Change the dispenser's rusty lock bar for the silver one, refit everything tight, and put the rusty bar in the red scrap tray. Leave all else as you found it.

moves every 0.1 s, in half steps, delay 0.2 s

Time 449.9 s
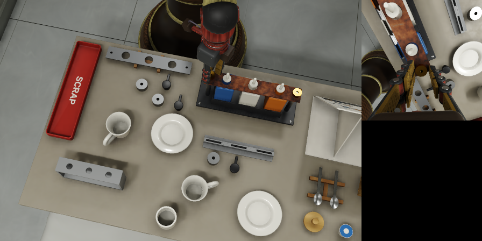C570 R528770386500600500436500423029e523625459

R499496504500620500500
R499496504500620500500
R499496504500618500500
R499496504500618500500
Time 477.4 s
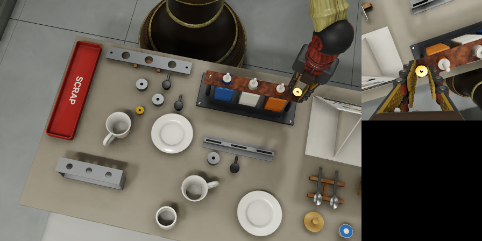C570 R588771373500600500407500538022e553638451

R499496504500380500500
R499494504500380500500
R499494504500382500500
R499494504500382500500
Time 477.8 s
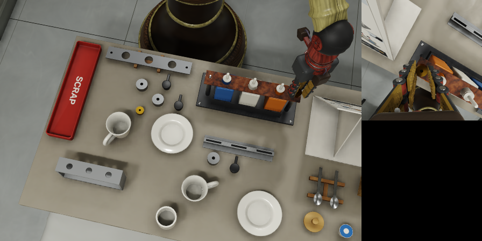C570 R588771373500600500411500455022e553638451

R499494504500382500500
R499494504500380500500
R499496504500380500500
R499494504500382500500
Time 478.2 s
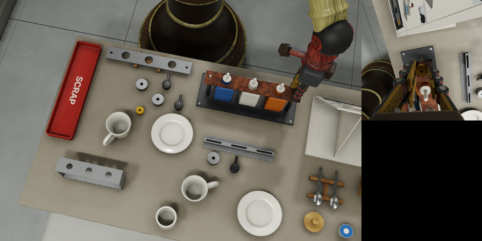C570 R588771373500600500474500403022e553638451

R499494504500382500500
R499494504500382500500
R499494504498382500500
R499494504498380500500
